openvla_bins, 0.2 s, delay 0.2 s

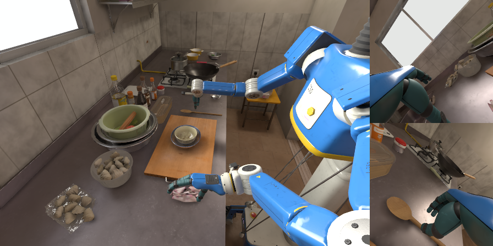R 78 -122 1277, 0 80 60, 19 -59 78, 29, tips 15 25 124, 21 69 126, 4 69 125. L 1 238 618, -59 65 48, 81 46 36, 96, tips 15 13 123, 22 -106 124, 4 -106 125. Base. Camera 734, 0 -80 -60

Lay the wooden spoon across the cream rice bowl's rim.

128 138 135 128 128 128 77 128 128 128 128 128 128 128 128 128 128 128 128 128 128 128 255 128 128 128 128 128 128 128 128 128 128 128 128
